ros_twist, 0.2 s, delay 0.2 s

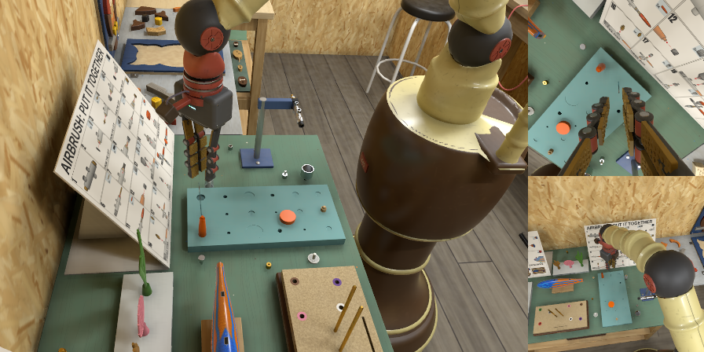R 641 246 156, -1 2 -100, 75 -66 -2, 19. Base. Camera 634 855 713, -13 -72 -68, -99 9 10

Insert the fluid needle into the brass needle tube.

twist: {linear: {x: 0.000, y: 0.000, z: 0.000}, angular: {x: 0.00, y: 0.00, z: 0.00}}
gripper: {position: 0.019}
cmd_vel: {linear: {x: 0.000, y: 0.000}, angular: {z: 0.00}}
